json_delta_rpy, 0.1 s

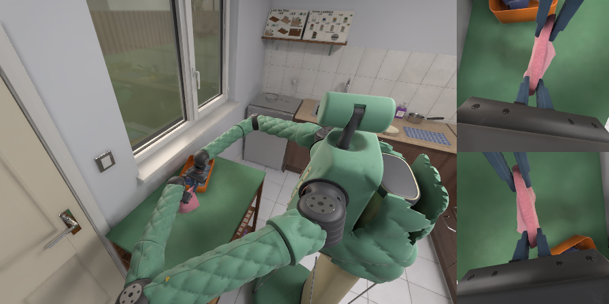R 713 39 945, 15 32 -93, 99 0 16, 15. L 711 140 948, 17 -32 -93, -98 -5 -17, 14. Base. Camera 178 721 1824, 34 -74 -58, -90 -43 2

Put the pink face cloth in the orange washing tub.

{"right": {"position": {"x": 9.3, "y": -18.9, "z": 8.7}, "rotation": {"roll": 0.1, "pitch": -0.7, "yaw": 0.9}, "grip": 0.09}, "left": {"position": {"x": 7.4, "y": -19.3, "z": 9.1}, "rotation": {"roll": 0.1, "pitch": -0.6, "yaw": 0.8}, "grip": 0.09}}
